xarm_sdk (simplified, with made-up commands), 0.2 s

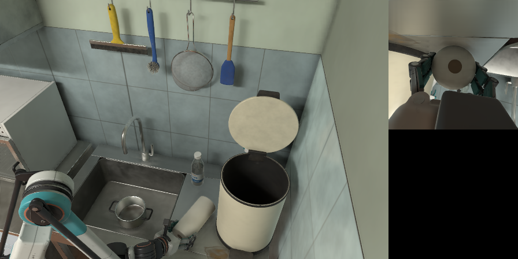R 561 -194 46, 81 11 -57, -14 99 -1, 89. Camera 153 -650 1130, 55 53 -65, 70 -72 0
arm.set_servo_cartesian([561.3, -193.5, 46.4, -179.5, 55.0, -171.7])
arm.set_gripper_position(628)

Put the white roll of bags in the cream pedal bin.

arm.set_servo_cartesian([566.7, -192.9, 59.8, -180.0, 51.0, -172.1])
arm.set_gripper_position(587)
